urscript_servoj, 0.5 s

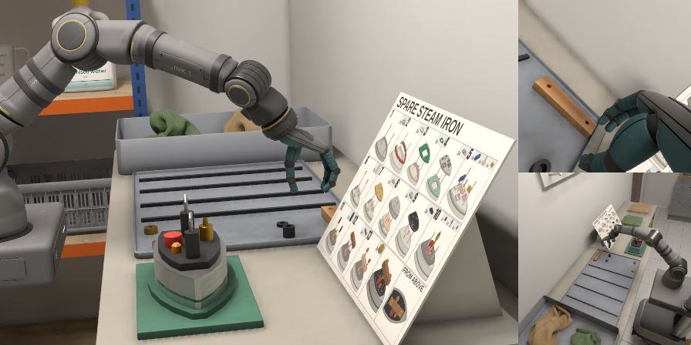R joints -4 41 -32 74 50 42 -45, 631 -118 101, -1 4 -100, 100 1 -1, 42, tips 13 12 105, 18 66 105, 3 66 105. Torso joints 464. Base. Camera 355 -1471 467, 13 96 -24, 99 -15 -4
servoj([-0.0668, 0.7219, -0.5548, 1.2900, 0.8699, 0.7343, -0.7791])
rq_move(123)
set_thumb([0.013, 0.012, 0.105])
set_index([0.018, 0.066, 0.105])
set_middle([0.003, 0.066, 0.105])
set_torso([0.464])
set_base([0.000, 0.000, 0.0000])

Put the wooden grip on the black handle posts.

servoj([-0.1104, 0.9663, -0.5667, 0.9980, 0.8365, 0.7131, -0.5890])
rq_move(122)
set_index([0.018, 0.067, 0.105])
set_middle([0.003, 0.067, 0.105])
set_base([0.000, 0.000, 0.0001])
